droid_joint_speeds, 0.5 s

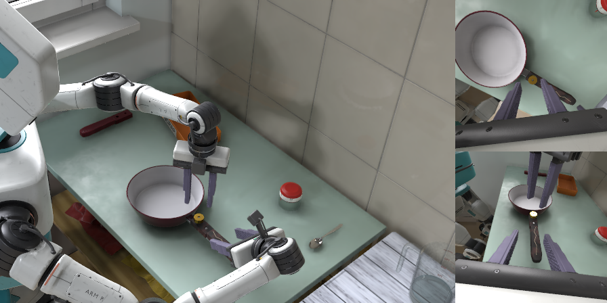R joints 62 38 -33 61 -74 106 -79, 528 -210 894, -15 79 -59, 98 20 1, 60. L joints 94 -8 -75 55 -95 104 -58, 505 -70 902, -1 -1 -100, 86 -51 0, 46. Torso joints 240. Base. Camera 58 -1187 2093, 32 69 -65, 93 -36 7

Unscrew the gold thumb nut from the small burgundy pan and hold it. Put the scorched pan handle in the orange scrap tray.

[0.36, -0.33, -0.35, -0.70, -0.02, 0.17, -0.46, 0.53, 0.02, -0.01, -0.05, -0.03, 0.03, -0.02, -1.61, 0.64, 0.001, 0.000, 0.000, 0.000]
